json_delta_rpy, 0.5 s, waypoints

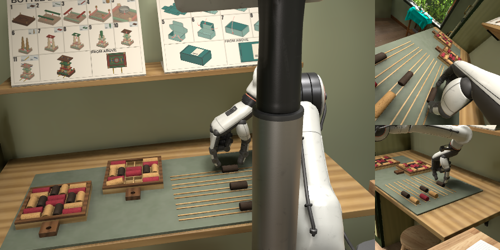R 669 -66 51, -1 0 -100, 13 99 -1, 33, tips 21 29 177, 22 105 178, 9 62 106, -14 57 94, -30 56 85. Base. Camera -401 340 629, 90 -23 -36, -27 -96 -6

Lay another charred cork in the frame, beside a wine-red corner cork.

{"arm": {"position": {"x": 0.1, "y": 0.1, "z": -13.0}, "rotation": {"roll": 0.0, "pitch": -0.1, "yaw": 0.0}, "grip": 0.09, "thumb": {"thumb_x": 1.9, "thumb_y": 25.3, "thumb_z": -5.1}, "index": {"index_x": 2.1, "index_y": -24.5, "index_z": -4.9}, "middle": {"middle_x": 0.0, "middle_y": -1.1, "middle_z": -5.1}, "ring": {"ring_x": 0.0, "ring_y": 0.0, "ring_z": -4.0}, "little": {"little_x": 1.0, "little_y": 0.0, "little_z": -4.0}}, "base": {"forward": 0.3, "left": -0.2, "turn_left": 0.0}}
